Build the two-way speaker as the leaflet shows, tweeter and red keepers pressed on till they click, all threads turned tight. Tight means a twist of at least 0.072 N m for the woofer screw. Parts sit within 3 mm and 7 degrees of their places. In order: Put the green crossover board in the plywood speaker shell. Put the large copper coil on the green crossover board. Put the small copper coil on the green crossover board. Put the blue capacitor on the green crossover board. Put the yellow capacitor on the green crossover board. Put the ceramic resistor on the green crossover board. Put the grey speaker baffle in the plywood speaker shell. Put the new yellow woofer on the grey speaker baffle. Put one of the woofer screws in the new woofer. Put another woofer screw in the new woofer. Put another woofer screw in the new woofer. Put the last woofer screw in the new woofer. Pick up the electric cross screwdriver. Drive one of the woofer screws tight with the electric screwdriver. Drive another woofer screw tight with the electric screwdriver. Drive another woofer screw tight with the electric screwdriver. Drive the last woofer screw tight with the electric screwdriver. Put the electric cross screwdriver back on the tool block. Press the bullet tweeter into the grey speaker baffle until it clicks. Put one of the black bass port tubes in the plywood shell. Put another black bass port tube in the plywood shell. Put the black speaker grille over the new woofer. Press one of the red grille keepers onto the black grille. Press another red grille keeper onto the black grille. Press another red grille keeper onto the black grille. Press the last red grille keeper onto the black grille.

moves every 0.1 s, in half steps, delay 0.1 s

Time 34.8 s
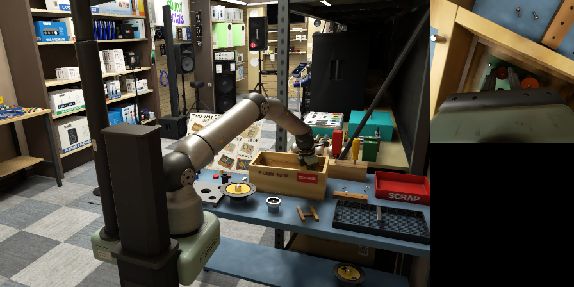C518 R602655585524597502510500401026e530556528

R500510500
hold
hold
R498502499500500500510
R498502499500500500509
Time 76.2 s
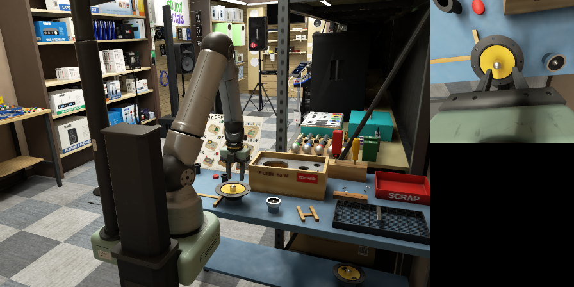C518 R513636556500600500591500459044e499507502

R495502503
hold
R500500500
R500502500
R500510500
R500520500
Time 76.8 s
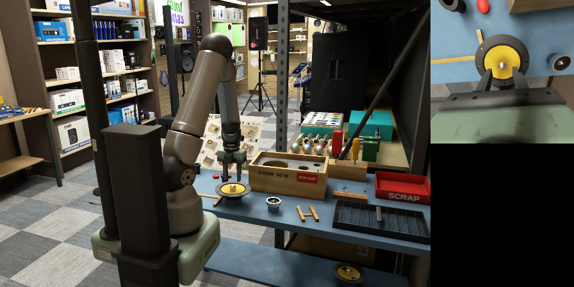C518 R511637557500600500591500459044e499507503

R502532501
R502540501
R500536500
R498524499
R500510500
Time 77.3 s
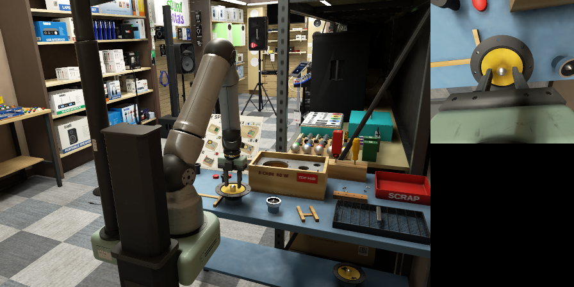C518 R511646557500600500591500459044e502511509

hold
hold
R500500500500500500460
R500500500500500500460
R500500500500500500461
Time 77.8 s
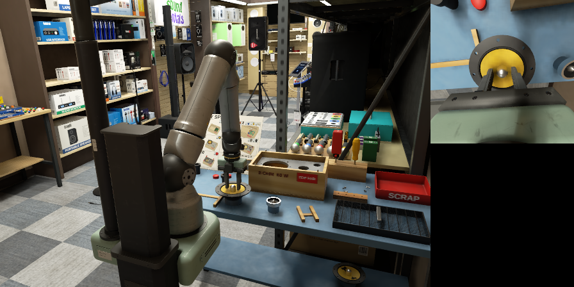C518 R511647557500600500591500460026e502512510

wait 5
R500486500
R503468503
R509440508
R518414513
R527402521e489472451
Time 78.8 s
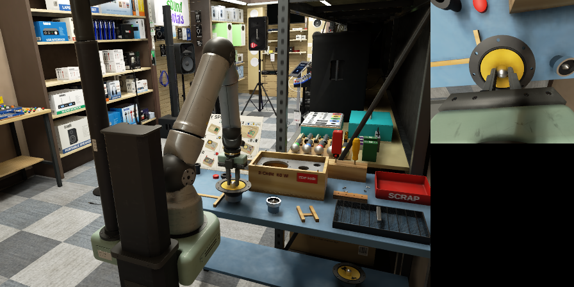C518 R512641557500600500591500459025e501509506

R533402526
R541406529
R544410532
R551428539
R562450545
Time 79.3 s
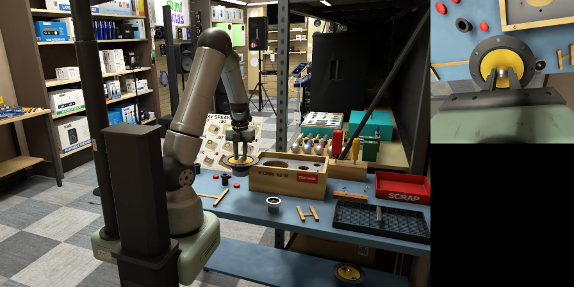C518 R521616564500600500591500459025e498503496

R574474552
R581488559
R584496562
R584498562
R581504559
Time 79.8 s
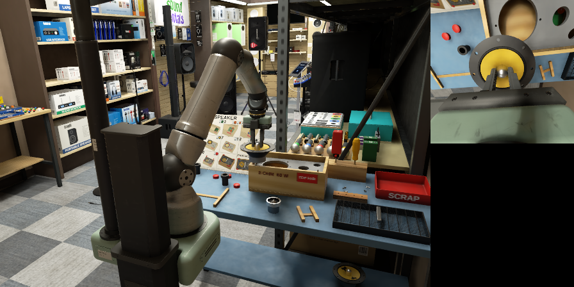C518 R541610579500600499591500459025e508512504

R577514555
R565528547
R548540536
R527536521
R511524509
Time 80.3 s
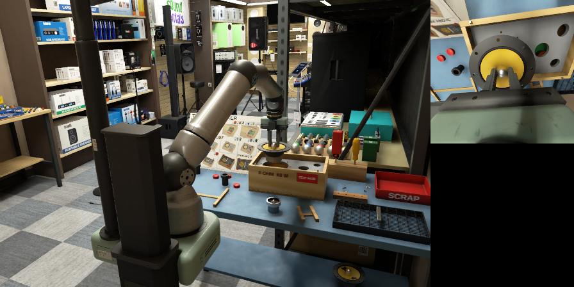C518 R560617593500600500591500460025e520529517

R503508503
hold
hold
hold
R497502500
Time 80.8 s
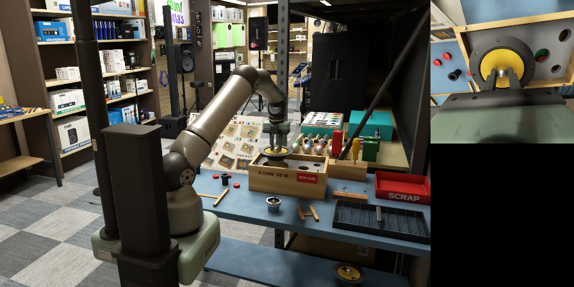C518 R562621594500600500591500460025e521532519

R497514500
R497532500
R498544499e513520506
R500546500
R500540500
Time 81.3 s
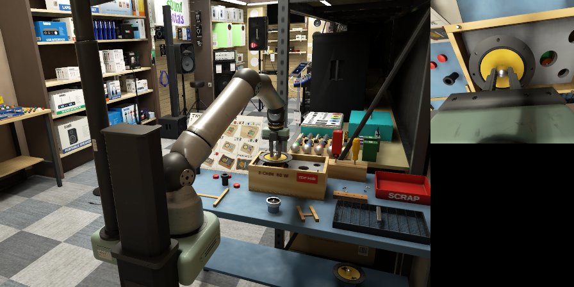C518 R561630594500600500591500459025e523535520

R498528499
R498518499
R498510499
R500504500
R500498500
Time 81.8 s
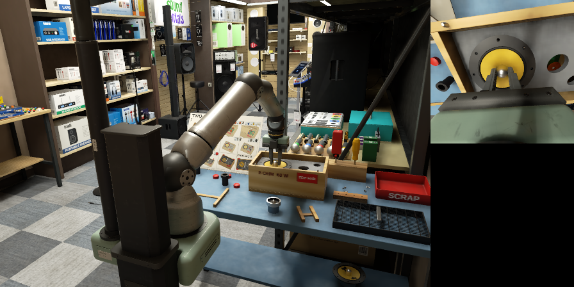C518 R561637594500600500591500460025e524539522

hold
hold
R500500500500498500510
R500500500500498500507
R498500499500500500500
hold
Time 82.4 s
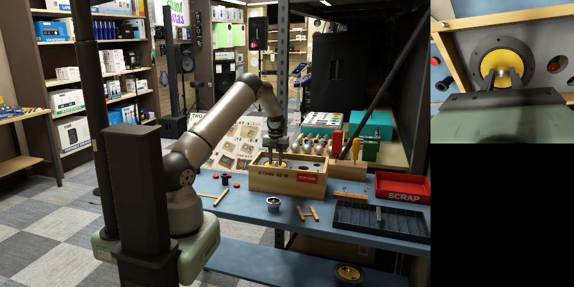C518 R561637594500600500592500460032e524539522

hold
hold
R500494500
R500484500
R500472500
R503466500500502500500
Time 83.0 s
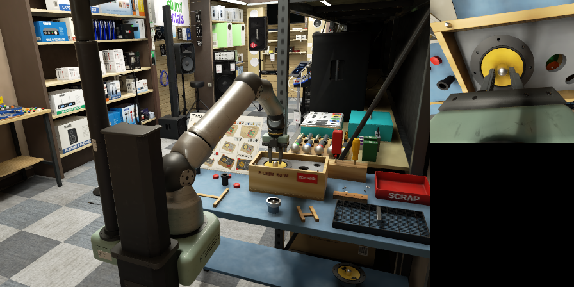C518 R561635594500600500592500460032e524538521

R512470495503512500500
R526476488507526498500
R541484480511544499500
R556490474514558499490
R564492471518566500500
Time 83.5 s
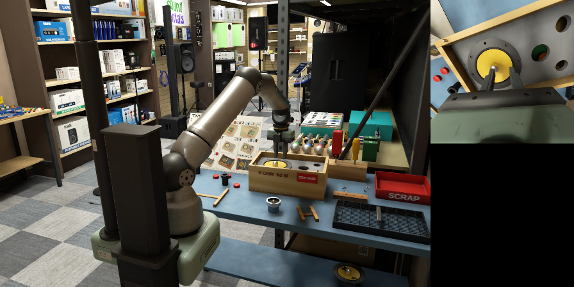C518 R568628591502600506579502438032e524534518

R564494471520568501500
R566492469520568504500
R566492469522568505500
R566492469522568508500
R564492471523566510500
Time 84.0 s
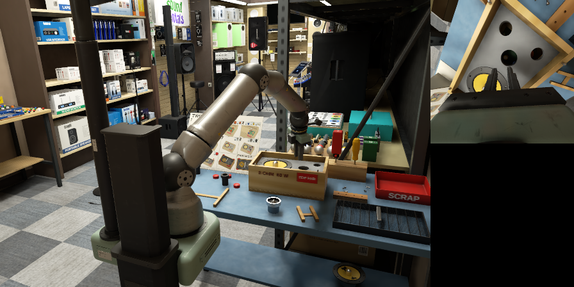C518 R586626583508597522525520405022e527530510

R567494471524566512500e523502467
R566492469525566514497
R566492469525564516500
R564494471526562519495
R567496471527562521500
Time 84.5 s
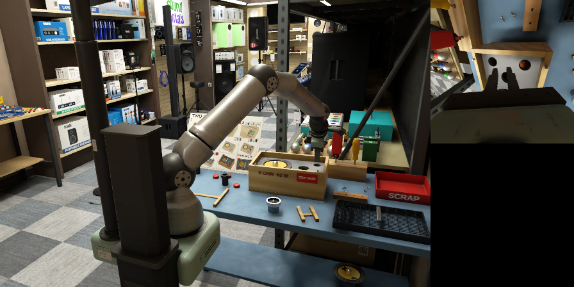C518 R604624575513592538462540416016e533531502

R566498469529562522500
R566500469527560523500
R566506469528560526500
R566510469531558529500
R566512469532556530500
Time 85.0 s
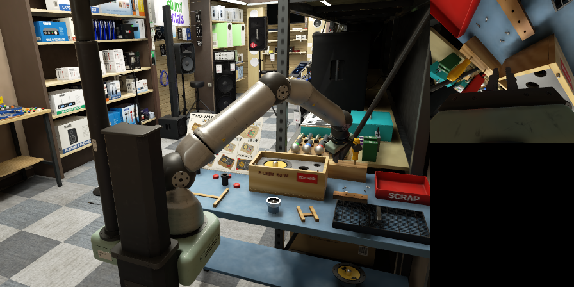C518 R623625567519584551416540465016e540536495

R566512469531554532500
R564514471532554533500
R562512471532550533500
R557512473528544532500
R544508480522534524500
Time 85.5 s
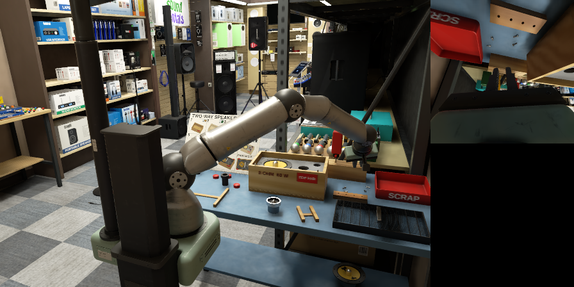C518 R640628559523573564403512520016e550548488

R527506487514522515500
R512502492508510507500
R504500498
hold
hold
R499502502
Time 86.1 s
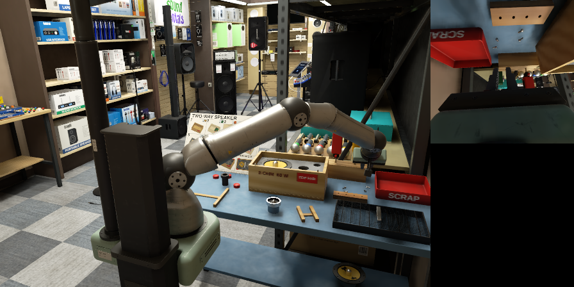C518 R645629556525569568406500534016e553554486

R500510500e501510496
R500524500e501526496
R500540500e501540498
R500548500e503546500
R500552500e503548500
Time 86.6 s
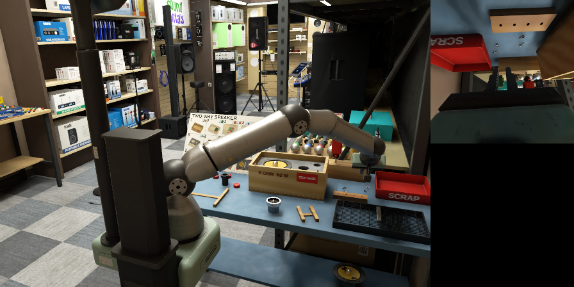C518 R645636556525569568406500534016e553559485

R500548500e503546500
R500542500e500542500
R501538498e500540500
R500530500e497536500
R500516500e497522500
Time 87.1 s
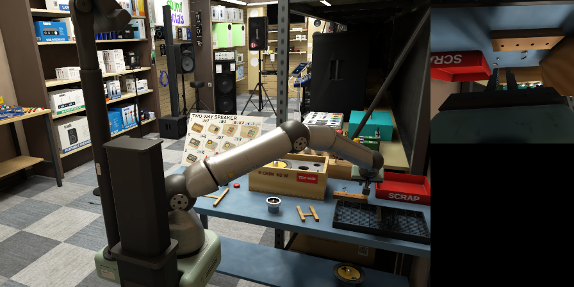C518 R645648556525569568406500534016e554572485

hold
hold
hold
hold
R505504507
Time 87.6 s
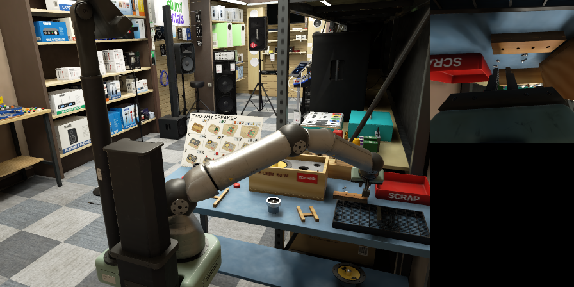C518 R645649556525569568406500534016e553574485

R510508513503500500500
R519514524504500498500
R525516532504502498500
R524520536504502498500
R522518532
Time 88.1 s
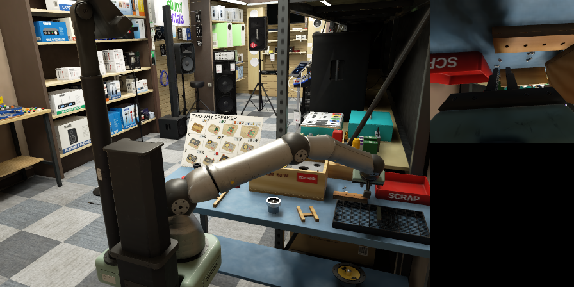C518 R650652562526567569406500535016e555582489

R515512523
R505508515
R503502505
hold
hold
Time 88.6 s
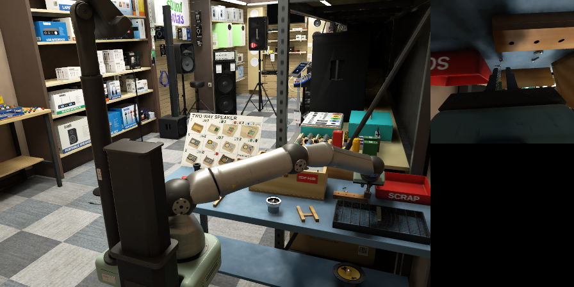C518 R653654567526567570406500535016e556592493

hold
R500508503503498500500
R502516504503494500500
R503522505503494500500
R503524505504494498500
R500518503
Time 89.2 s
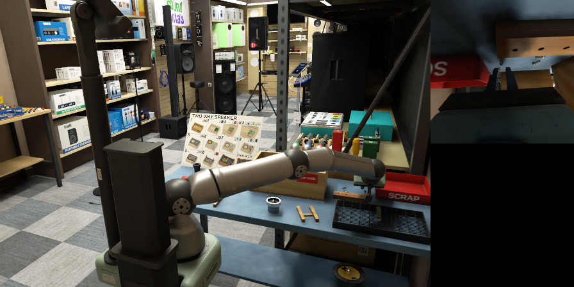C518 R653657567524566571405500532016e557598493

R503512500
R500504500
R500504500
hold
R500500500500500500497
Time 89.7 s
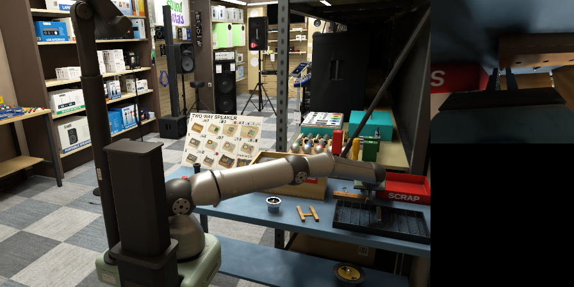C518 R653660568523564573405500531016e557602493

hold
R500500500500500500497
hold
R500500500500500500497
hold
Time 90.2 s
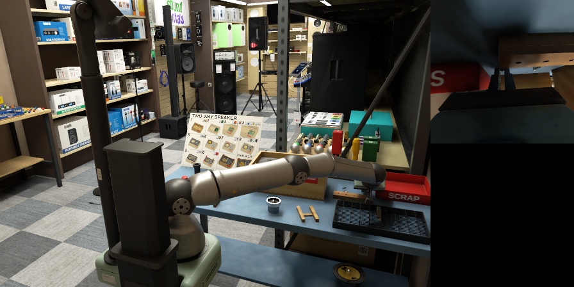C518 R653660568523564573405500531009e557602493

hold
hold
R500484500
R500464500
R500434500
R497414500499500502500
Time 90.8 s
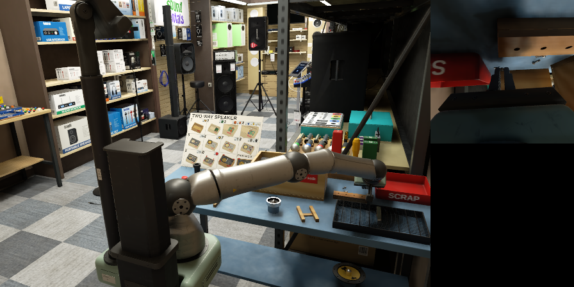C518 R653655568523564573405500531008e557599493

R483404498495500503500
R469410497490500505500
R444420494481500507500
R421436491472502511500
R408440487471502512500
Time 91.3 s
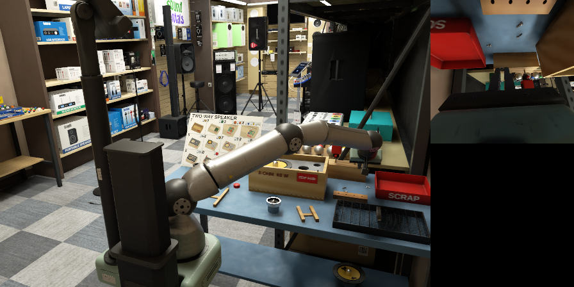C518 R644631567521573565405499531008e551576494

R405444485468502512500
R402448485466502513500
R400452488466502513500
R397464485464504514500
R392474484463504516500
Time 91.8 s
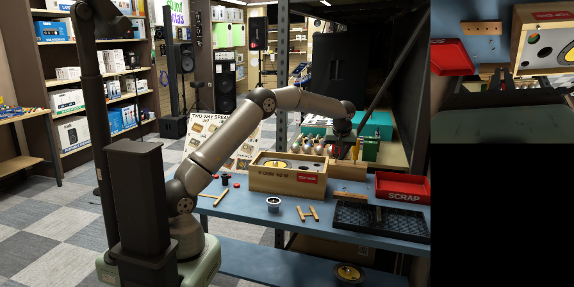C518 R617617563514590541406499534008e531548500

R387484485461502514500
R388494483461502514500
R392506484461504514500
R401520486466502513500
R424542490474502509500
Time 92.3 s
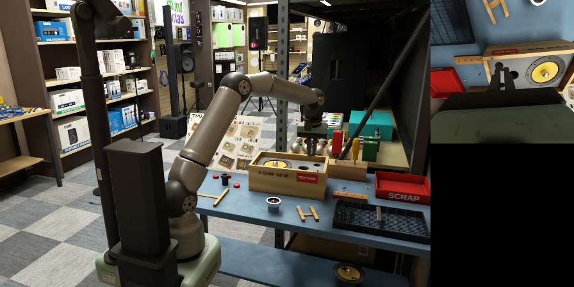C518 R588615558502600508407499538008e513536507

R454560492482502506500e493504518
R482564500492500503500
R496554507502500501500
R504534514508500497500
R505514515514500493500
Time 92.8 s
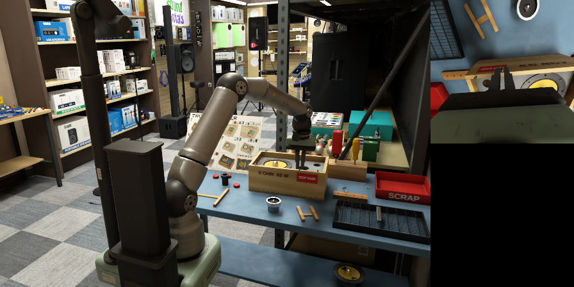C518 R579629558499600499408500539008e510537511

R505502512516500493500
R505498510515500495500
hold
hold
hold
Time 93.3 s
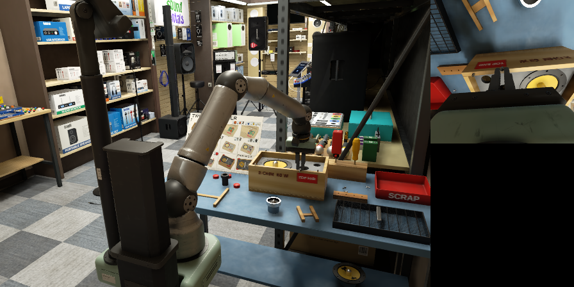C518 R580630560504599509408500539008e510535508

R500494500
R500486500501498498500
R498472506501496498500
R496462517500494500500
R494468544499486502500
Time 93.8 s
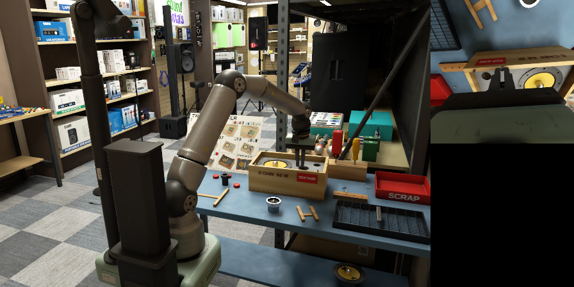C518 R580625561504599510407500537008e509534507

R491484569500478500500
R490506589500472500500
R489520593500472500500
R491532584500474500500
R494534566500480500500
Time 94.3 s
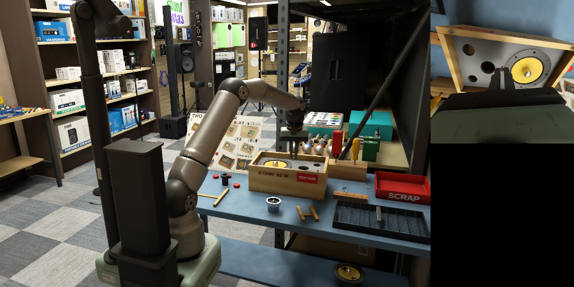C518 R577625582501599510401500515008e511542516

R496530539500488500500
R497524519501494498500
R498510506
R499504502
hold
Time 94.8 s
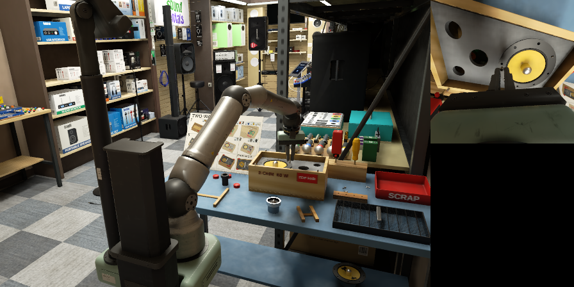C518 R576631590501599510400501507008e514549522

hold
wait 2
R502502501497500500500
R502504501491500498500
R502508501485500495500
R502508501481500494500
